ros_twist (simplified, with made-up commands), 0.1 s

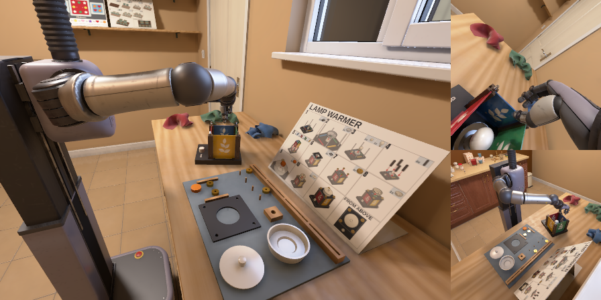R 541 78 162, 7 13 -99, 41 90 14, 15, tips 12 26 105, 20 53 106, 5 53 105, -8 34 51. Base. Camera 232 -715 458, 33 82 -47, 93 -36 2

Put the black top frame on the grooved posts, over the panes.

twist: {linear: {x: -0.048, y: -0.266, z: -0.034}, angular: {x: -0.09, y: 0.12, z: 0.28}}
gripper: {position: 0.015}
thumb: {thumb_x: 0.000, thumb_y: 0.000, thumb_z: 0.000}
index: {index_x: 0.000, index_y: 0.000, index_z: 0.000}
middle: {middle_x: 0.000, middle_y: 0.000, middle_z: 0.000}
ring: {ring_x: 0.000, ring_y: 0.000, ring_z: 0.000}
cmd_vel: {linear: {x: 0.000, y: 0.000}, angular: {z: 0.00}}
